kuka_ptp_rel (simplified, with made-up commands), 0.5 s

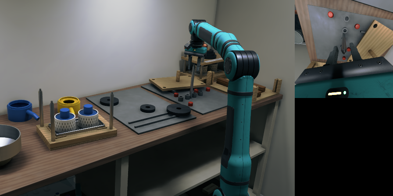R joints 12 5 84 0 90 39, 699 -134 190, 0 0 -100, 78 63 0, 37. Base. Camera -971 903 749, 85 -39 -36, -40 -92 6

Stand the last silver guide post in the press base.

PTP_REL {A1 0.00, A2 0.04, A3 0.43, A4 0.03, A5 -0.33, A6 -0.01}
GRIP(0.0)
